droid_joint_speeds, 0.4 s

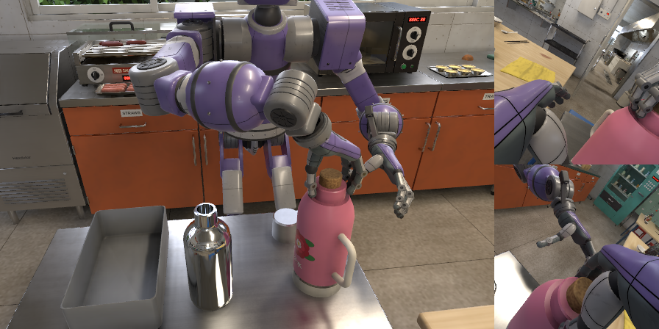R joints 113 18 -80 73 113 -74 -55, 521 50 250, 0 1 -100, -29 96 1, 57, tips 14 11 124, 21 83 125, 4 83 125, -13 77 122. L joints 12 36 -1 135 30 -43 79, 463 158 184, 42 -78 -47, -88 -47 0, 96, tips 15 30 112, 21 -123 112, 4 -124 113, -12 -125 110. Torso joints 411. Base. Camera 1068 -177 633, -86 11 -50, 13 99 0

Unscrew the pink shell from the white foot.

[0.03, 0.07, -0.02, 0.15, -0.10, 0.15, 0.33, 0.33, 0.000, -0.023, 0.000, 0.000, 0.017, 0.000, 0.000, 0.014, 0.000, 0.000, 0.014, 0.000, 0.00, 0.00, 0.00, 0.00, 0.00, 0.00, 0.00, 0.00, 0.000, 0.000, 0.000, 0.000, 0.000, 0.000, 0.000, 0.000, 0.000, 0.000, 0.000, 0.000, 0.000, 0.000, 0.000, 0.000]
